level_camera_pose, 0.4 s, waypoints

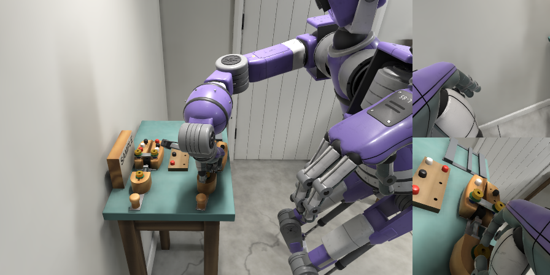R 4 528 642, 0 100 0, 37 0 93, 5, tips 17 32 106, 19 60 108, 7 44 63, -10 43 56. L 172 242 265, 1 100 0, 99 0 17, 96, tips 15 12 123, 21 -106 124, 4 -106 125, -13 -107 122. Base. Camera 573, 0 52 85, 100 0 0
R501632410500600500537500593005t500500500i500500500m500500500r500500500 L543560316501600500599500517096t500500500i500500500m500500500r500500500 B500500500

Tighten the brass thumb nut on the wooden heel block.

R501633410500600499584500554000t503520489i503480487
